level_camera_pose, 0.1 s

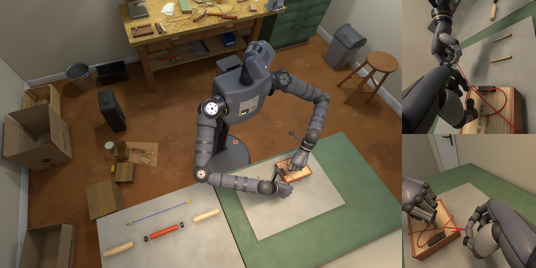R 470 1193 369, 32 77 55, 86 0 -50, 0, tips 17 42 107, 19 51 108, 6 45 63, -10 43 56, -22 42 51. L 533 1208 468, 0 98 -18, 58 15 80, 7, tips 17 -30 106, 18 -62 107, 7 -44 74, -10 -40 65, -21 -39 59. Base. Camera 2170, 0 87 50, 100 0 0
R617798342532577555586500450000t500500500i500500500m500500500r500500500l500500500 L633802367500598482558515580007t500500500i500500500m500500500r500500500l500500500 B500500500

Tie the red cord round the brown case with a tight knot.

R616798343532577556586500450000t504521484i504482486m500500501 L635802368502599485545512588008t501500501i499498501m499500500r500500501l500500499
